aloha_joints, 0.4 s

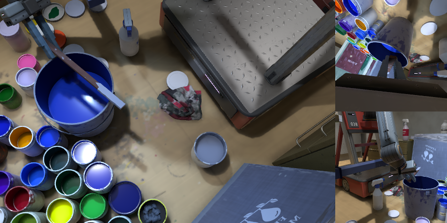R joints 36 80 63 37 74 7, 704 -215 286, -3 73 -68, -92 -29 -28, 17. Torso joints 275. Camera 739 322 1172, -23 -22 -95, -83 56 7
[0.630, 1.401, 1.105, 0.643, 1.285, 0.121, 0.13, 0.275]

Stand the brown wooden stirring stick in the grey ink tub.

[0.561, 1.281, 1.311, 0.750, 1.175, -0.221, 0.00, 0.275]
